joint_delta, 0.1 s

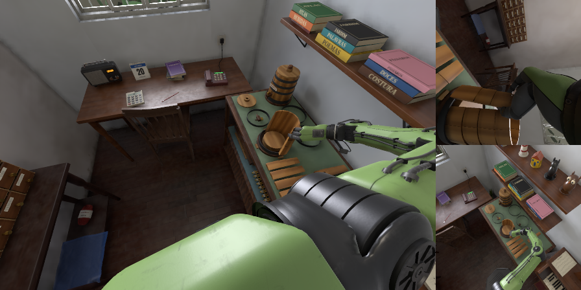R joints -43 81 67 55 5, 364 -553 1006, 68 -8 -73, 22 97 10, 20, tips 15 24 124, 15 72 125, 6 45 63, -10 43 56. Torso joints 853. Base. Camera 114 -29 1594, 50 -22 -84, -41 -91 0

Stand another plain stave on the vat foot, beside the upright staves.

R512487501504439485t500517496i502484497m500499501r500500500 T502 B500500500
